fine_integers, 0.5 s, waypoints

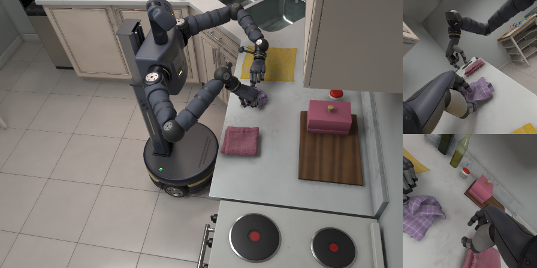R 528 -236 1012, 5 0 -100, 99 12 5, 17, tips 15 24 124, 15 69 125, 6 43 74, -9 40 66, -21 39 60. L 510 -39 942, 0 -54 -84, 0 84 -54, 14, tips 15 -27 124, 15 -68 125, 6 -44 74, -10 -41 65, -21 -39 60. Base. Camera 714 -1357 2196, -24 60 -77, 96 24 -11
52840,-23621,101221,20593,23240,463,1733,1507,2405,12426,1520,6936,12523,624,4340,7406,-949,4040,6598,-2105,3904,5969,51012,-3889,94193,-16,-30106,8823,1413,1513,-2654,12409,1523,-6774,12501,629,-4361,7412,-1023,-4065,6538,-2144,-3932,5956,0,0,0

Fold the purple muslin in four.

52842,-23639,101233,20599,23240,463,1727,1520,2386,12429,1564,6938,12544,618,4338,7413,-953,4040,6604,-2088,3904,5979,51170,-2695,94545,-20,-30350,8066,635,1512,-3365,12331,1542,-6124,12411,622,-4365,7333,-1020,-4062,6490,-2150,-3933,5887,-1,0,3
